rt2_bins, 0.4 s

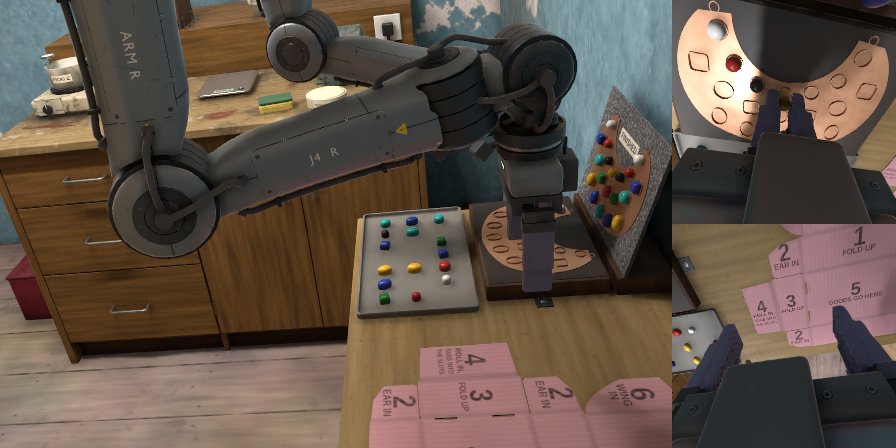R 358 -173 201, 0 0 -100, 0 -100 0, 94. L 427 144 64, 0 0 -100, 0 -100 0, 12. Base. Camera 247 -813 609, -13 87 -48, 99 7 -13

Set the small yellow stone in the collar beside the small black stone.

0 128 128 128 128 128 128 0 128 128 121 128 128 128 255 128 128 128
